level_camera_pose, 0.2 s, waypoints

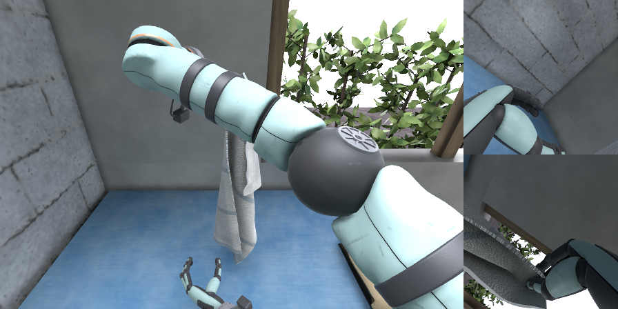R 16 92 497, 92 26 28, -29 0 96, 0, tips 16 33 104, 18 44 104, 3 38 105. L -71 505 366, 0 -8 100, 100 -1 0, 57, tips 13 -5 105, 18 -74 105, 3 -74 105. Base. Head 0 26. Camera 1500, 0 47 88, 100 0 0
R504523374592526528471500596000t500500500i500500500m500500500 L482626341500492600600499500057t500500500i500500500m500500500 B500500500 E500500

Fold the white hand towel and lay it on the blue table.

Rt503539474i498475485m501487491 L485627342498496600600499502057i500501500
